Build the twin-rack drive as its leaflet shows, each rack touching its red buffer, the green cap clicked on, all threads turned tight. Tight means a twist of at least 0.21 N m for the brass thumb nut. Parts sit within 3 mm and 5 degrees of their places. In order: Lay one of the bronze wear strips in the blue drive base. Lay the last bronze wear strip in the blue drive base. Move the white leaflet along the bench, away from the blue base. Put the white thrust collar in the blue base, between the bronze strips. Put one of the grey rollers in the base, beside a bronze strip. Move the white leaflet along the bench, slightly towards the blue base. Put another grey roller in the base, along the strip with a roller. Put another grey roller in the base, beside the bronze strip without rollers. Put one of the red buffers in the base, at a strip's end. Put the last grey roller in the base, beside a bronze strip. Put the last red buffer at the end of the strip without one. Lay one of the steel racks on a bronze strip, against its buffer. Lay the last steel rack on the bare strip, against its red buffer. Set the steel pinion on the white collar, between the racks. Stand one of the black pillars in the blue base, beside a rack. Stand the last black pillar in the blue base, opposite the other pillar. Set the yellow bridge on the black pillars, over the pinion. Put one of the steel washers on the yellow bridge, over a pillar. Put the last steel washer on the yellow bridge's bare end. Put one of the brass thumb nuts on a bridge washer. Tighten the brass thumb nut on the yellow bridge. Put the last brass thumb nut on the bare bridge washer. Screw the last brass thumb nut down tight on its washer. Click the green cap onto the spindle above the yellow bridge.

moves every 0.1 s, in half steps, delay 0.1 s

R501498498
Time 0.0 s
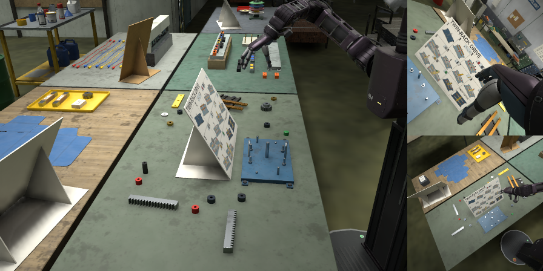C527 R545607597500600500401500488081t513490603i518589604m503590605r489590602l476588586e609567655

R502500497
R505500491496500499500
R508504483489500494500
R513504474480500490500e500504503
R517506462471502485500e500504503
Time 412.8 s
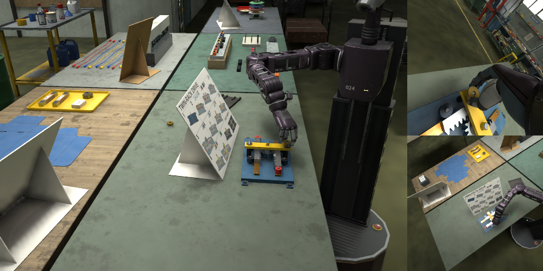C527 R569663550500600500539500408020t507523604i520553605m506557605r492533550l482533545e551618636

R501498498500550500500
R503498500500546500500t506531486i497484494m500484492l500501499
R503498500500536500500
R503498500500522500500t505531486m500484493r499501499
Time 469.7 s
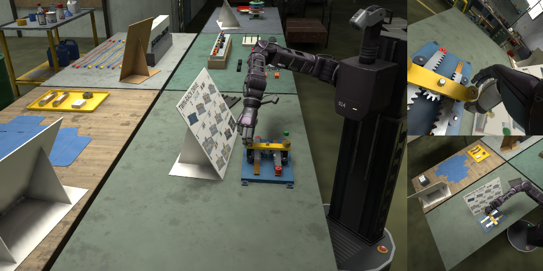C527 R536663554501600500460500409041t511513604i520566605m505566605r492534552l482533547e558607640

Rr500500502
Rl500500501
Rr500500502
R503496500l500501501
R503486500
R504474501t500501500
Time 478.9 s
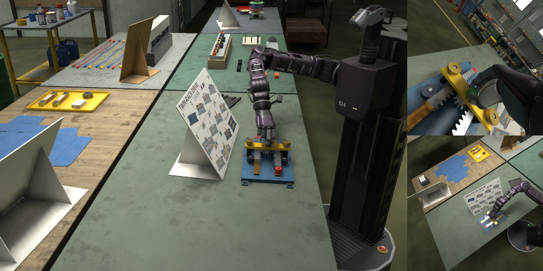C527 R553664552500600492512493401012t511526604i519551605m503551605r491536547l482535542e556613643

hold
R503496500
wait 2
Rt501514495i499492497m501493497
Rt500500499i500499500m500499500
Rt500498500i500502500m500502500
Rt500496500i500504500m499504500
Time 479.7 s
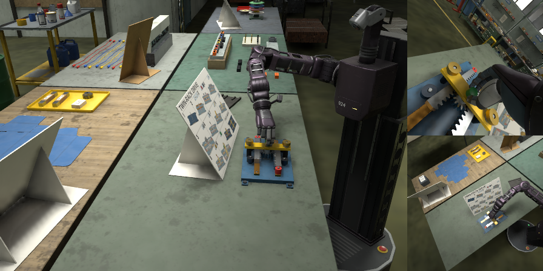C527 R553664552500600493512493401015t511524604i519552606m503552605r491536547l482535542e556613643

Rt500492500i500509499m500509499r500500501l500500501
R503498500i500509500m501509500r500497503l501498503
Rt501496500i500506500m502506500r500498505l500499503
Ri500501500r500499503l500498505
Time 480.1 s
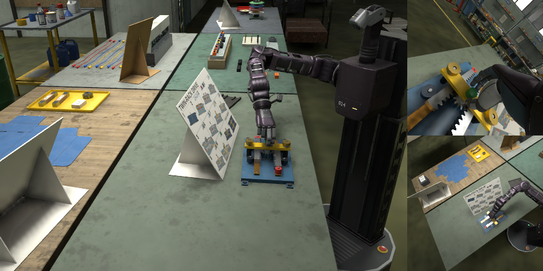C527 R553663552500600493512493401032t511517604i519561605m504561605r491534549l482534544e556613643

Rt501500501m501500500r500500502l500500503
Rr500500502l500500502
Ri501500500l501500501
Rr500500502
Rr500500502l500500501
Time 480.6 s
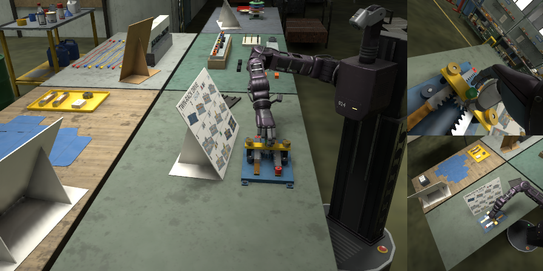C527 R553663552500600493512493401032t512516605i520561605m505562605r491534553l482533548e556613643

R503496500t500495500i500506500m500506500l500500501
R503486500t500483500i500518500m500518500r500500502e503488500
R503472500t500474498i500526499m500527500r500500501
R503448500
R503426500
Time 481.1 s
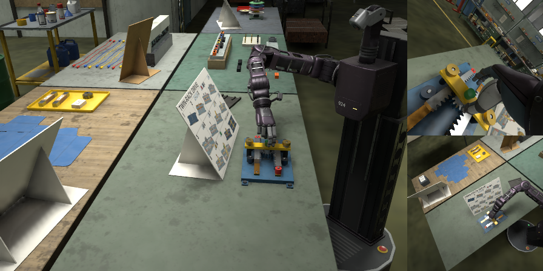C527 R553660552500600493512493401075t512496604i520584605m505584606r492534555l482533550e557610643

R506412502
R509410507e514458508
R523422523t500499500e514456524
R538438543
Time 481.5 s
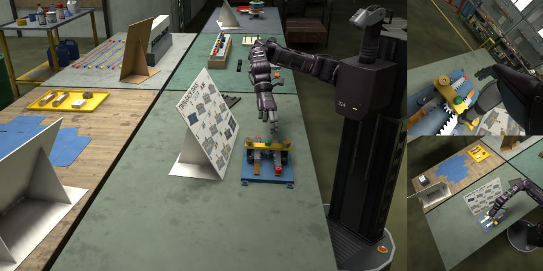C527 R553645552500600492512492401081t512490603i520589604m505590605r492534555l482533550e558605644

R556462567
R570480583
R573494585e517486588
R566498578
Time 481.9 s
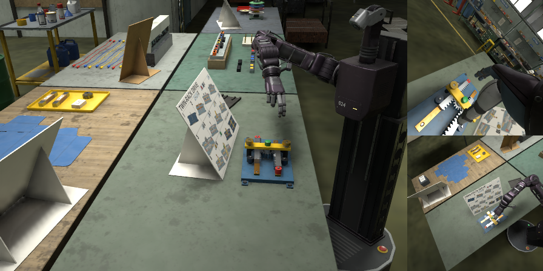C527 R564636566500600492512492401081t512489603i520589604m505590605r492534555l482533550e562598661

R551500555
R532500533
R516502515
hold
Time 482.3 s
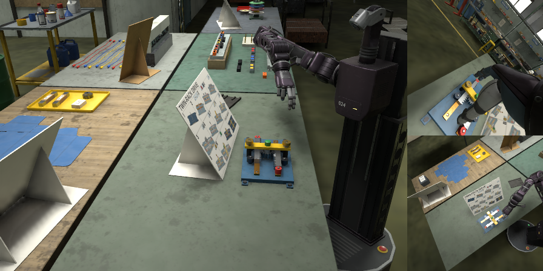C527 R573636577500600492512492401081t512489603i520589604m505590605r492534555l482533550e564598669

R503500500
hold
hold
hold
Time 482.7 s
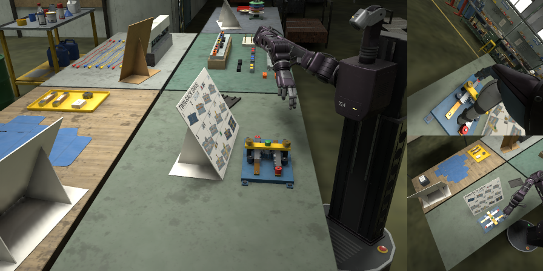C527 R573636577500600492512492401081t512489603i520589604m505590605r492534555l482533550e564598669

hold
hold
hold
hold
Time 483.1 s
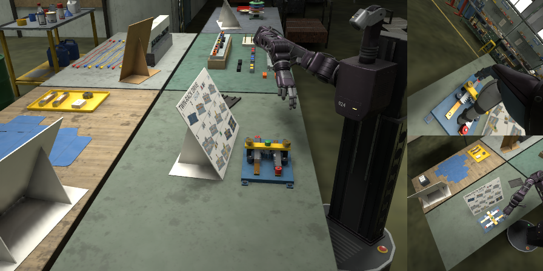C527 R573636577500600493512493401081t512489603i520589604m505590605r492534555l482533550e564598669

hold
hold
hold
hold
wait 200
done
